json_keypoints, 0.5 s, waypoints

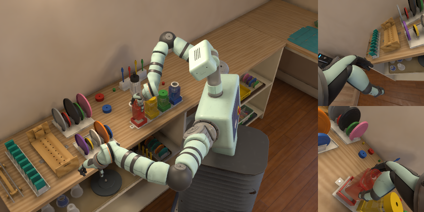R 474 -58 120, 0 1 -100, 86 -52 0, 50, tips 13 7 104, 21 69 105, 6 70 105. L 485 465 201, 0 0 -100, -99 -14 0, 60, tips 13 -3 104, 20 -75 105, 6 -76 105. Base. Camera -23 1183 1361, 21 -70 -68, -96 -29 0
{"right": {"points": [473.2, -59.1, 240.0, 443.6, -40.3, 120.0, 503.7, -76.6, 120.1], "thumb": [12.9, 6.8, 104.4], "index": [20.6, 69.3, 105.3], "middle": [5.6, 69.8, 105.2]}, "left": {"points": [484.6, 465.2, 320.8, 444.9, 459.5, 200.9, 524.3, 470.4, 200.8], "thumb": [12.9, -2.7, 104.4], "index": [20.4, -75.0, 105.4], "middle": [5.6, -75.8, 105.4]}, "base": [0.0, 0.0, 0.000]}

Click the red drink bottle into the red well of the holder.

{"right": {"points": [471.2, -59.2, 223.8, 448.9, -44.0, 103.6, 496.3, -73.3, 104.0], "thumb": [15.1, 33.6, 99.6], "index": [19.3, 54.9, 103.2], "middle": [5.2, 57.4, 102.8]}, "left": {"points": [484.7, 465.4, 320.8, 444.8, 459.7, 200.9, 524.4, 470.6, 200.8], "thumb": [12.9, -2.4, 104.5], "index": [20.4, -75.2, 105.4], "middle": [5.5, -76.3, 105.4]}, "base": [0.1, 0.1, 0.000]}
